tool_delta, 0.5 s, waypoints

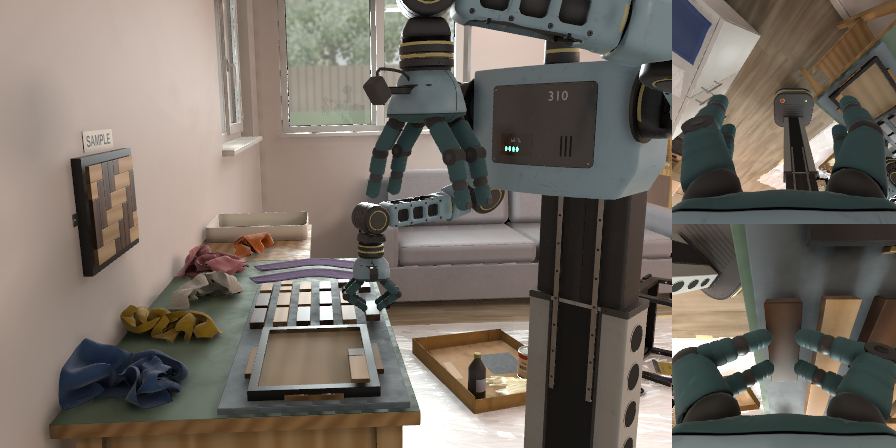R 71 464 1275, 0 100 0, -100 0 -3, 20, tips 19 -18 108, 19 18 108, -19 18 108, -19 -18 108. L 101 95 660, 0 100 0, -66 0 75, 112, tips 19 66 131, 19 -66 131, -19 -66 131, -19 66 131. Camera 491, 0 20 98, 100 2 0

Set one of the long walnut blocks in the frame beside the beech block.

R552526469500500473485t500506496i500490494m500490494r500510494 L500500500500500500500
